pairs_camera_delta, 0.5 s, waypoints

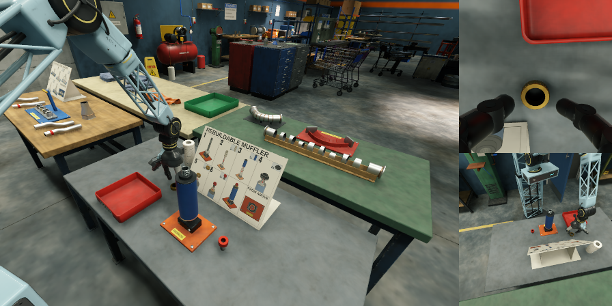R -259 124 986, -5 84 54, -71 -40 57, 50, tips 0 -38 175, 30 123 158, 0 36 178, -30 125 157. Base. Camera 702, 4 -84 -54

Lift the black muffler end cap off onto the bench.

position x=+0 y=+1 z=+1 rotation rx=-0.1 ry=+0.0 rz=+0.0 grip=+63 thumb thumb_x=+0 thumb_y=-39 thumb_z=+5 index index_x=+0 index_y=+2 index_z=-2 middle middle_x=+0 middle_y=+40 middle_z=+4 ring ring_x=+0 ring_y=+0 ring_z=-1 | base forward=+0 left=+0 turn_left=+0.0
